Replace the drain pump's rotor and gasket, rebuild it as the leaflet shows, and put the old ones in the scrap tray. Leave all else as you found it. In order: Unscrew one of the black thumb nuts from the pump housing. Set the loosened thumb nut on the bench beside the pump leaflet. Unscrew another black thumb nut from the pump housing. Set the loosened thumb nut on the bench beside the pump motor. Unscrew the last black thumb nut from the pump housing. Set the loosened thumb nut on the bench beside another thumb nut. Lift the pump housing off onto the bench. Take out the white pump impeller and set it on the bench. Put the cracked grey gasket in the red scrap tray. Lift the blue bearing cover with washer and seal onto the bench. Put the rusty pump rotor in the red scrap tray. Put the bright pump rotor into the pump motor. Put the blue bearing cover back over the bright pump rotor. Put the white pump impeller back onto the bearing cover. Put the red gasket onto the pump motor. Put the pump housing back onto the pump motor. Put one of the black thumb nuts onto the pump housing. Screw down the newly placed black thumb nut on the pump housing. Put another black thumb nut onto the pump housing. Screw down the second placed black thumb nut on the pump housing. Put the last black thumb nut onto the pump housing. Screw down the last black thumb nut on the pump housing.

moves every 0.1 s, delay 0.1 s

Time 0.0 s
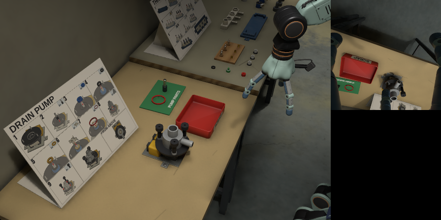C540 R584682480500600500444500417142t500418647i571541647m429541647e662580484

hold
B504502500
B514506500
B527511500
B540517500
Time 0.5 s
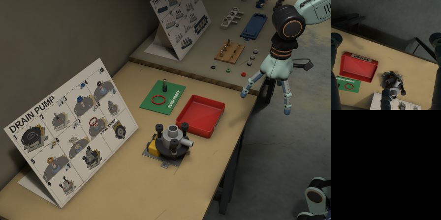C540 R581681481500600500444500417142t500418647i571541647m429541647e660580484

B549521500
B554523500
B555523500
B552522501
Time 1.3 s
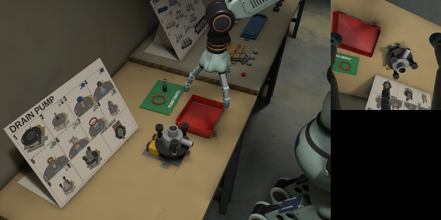C540 R537682489501600500444500417142t500418647i571541647m429541647e617580492

hold
hold
hold
hold
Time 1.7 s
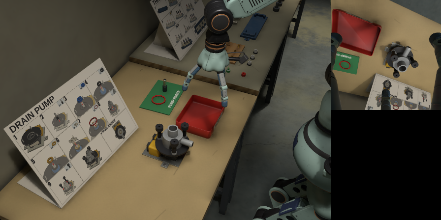C540 R537682489500600500444500417142t500418647i571541647m429541647e614580492

hold
hold
hold
R492506496500502500500t500511500i491495500m509495500
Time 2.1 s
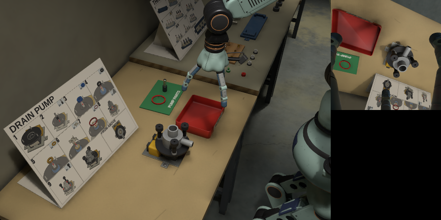C540 R537682489500600500444500417142t500418647i571541647m429541647e614580492

R483512492500503500500t500512500i490494500m510494500
R473519488500504500500t500511500i491495500m509495500
R467523486500505500500t500507499i491495499m509495499
R471521487500505501500t500506500i491495500m509495500
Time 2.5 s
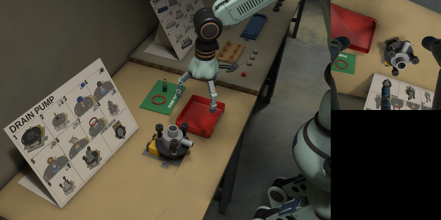C540 R528688485501600500440500420123t500431647i560535647m440535647e607583491

R480514491500504501500t500505500i491495500m509495500
R491507496t500506500i490494500m510494500
R497502499500501501500t500507500i490494500m510494500
Rt500508500i490494500m510494500
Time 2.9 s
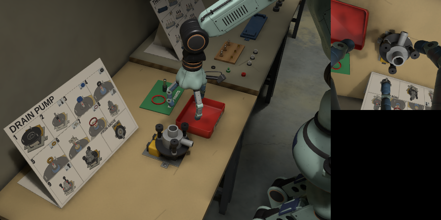C540 R521693482500600500437500423101t500438647i549528647m451528647e596588490

Rt500508500i490494500m510494500
Rt500508500i490494500m510494500
Rt500508500i490494500m510494500
Rt500508500i489494500m511494500
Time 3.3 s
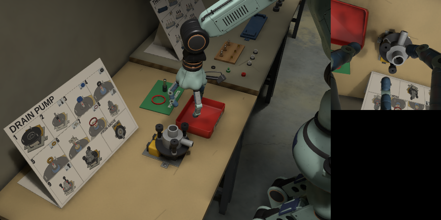C540 R521693482500600500436500423076t500448647i537521647m463521647e596588490

Rt500511500i489494500m511494500
Rt500512500i489494500m511494500
R500501500500503500500t500512500i489494500m511494500
R500502500500510500500t500512500i489493500m511493500
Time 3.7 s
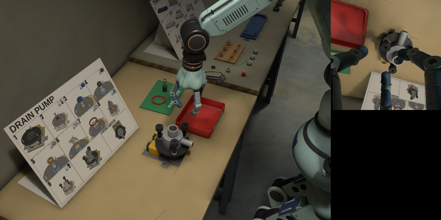C540 R521693482500600500436500423049t500461647i525514647m475514647e597588490

R499503500500521500500t500513500i489493500m511493500
R498504500500536500500t500513500i490494500m510494500
R498506501500547500500t500513499i494497499m506497499
R498508501500553500500t500513500i496498499m504498499
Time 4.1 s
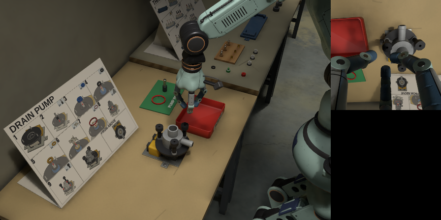C540 R520695482500600500411500455019t500477647i513507647m487507647e596588489

R498509501500555500500t500502499i495497498m505497498
R497510501500555500500t500503498i492495496m508495496
R497510501500556501500t500501500i499500500m501500500
R497510501500556501500t500506499i497499498m503499498
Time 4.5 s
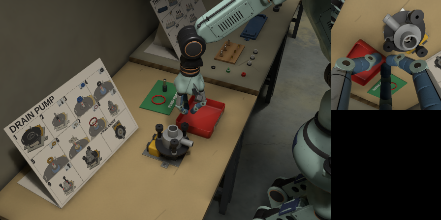C540 R519699482500600500406500535005t500484645i507504645m493503645e593590489

R497510501499557501500t500508498i494497497m506497497
R497509501499556501500t500502500i503502501m497502501
R498508501500555500500i500501500m500501500
R499506501500552500500t500499502i503503502m497503502
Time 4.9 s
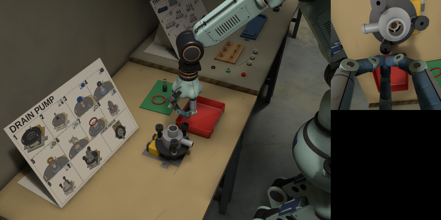C540 R518703483500600500464500593003t500489645i508504645m492504645e590592490

R499505500500544500500
R499504500500531500500
R499502500500518500500
R500501500500508500500i501500500m499500500
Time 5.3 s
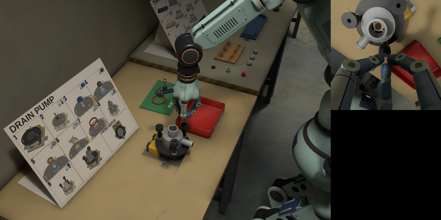C540 R517705483500600500520500598007t500489647i509506646m491506646e589593489

R500500500
hold
hold
R500501500500508500500
R500502500500525500500
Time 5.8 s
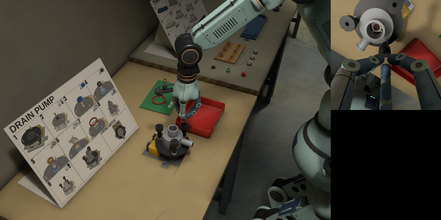C540 R517705483500600500524500597007t500489647i510506646m490506646e589593489

R501503499500538501500
R501503499500543501500
R501503499500544500500
R501504499500545500500
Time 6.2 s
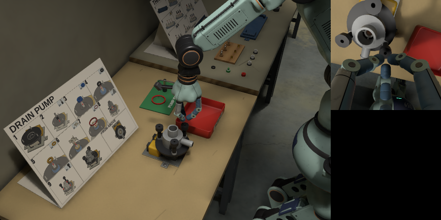C540 R517706483499600500567500575007t500489647i510506646m490506646e589593489

R500504499500535500500
R500504499500518500500
R500504500
R500504500
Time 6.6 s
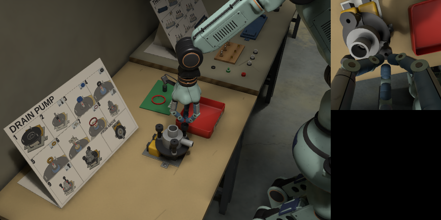C540 R518708482500600500594500534007t500489647i510506646m490506646e588594489

R500504500
R500505500
R500505500
R500505500
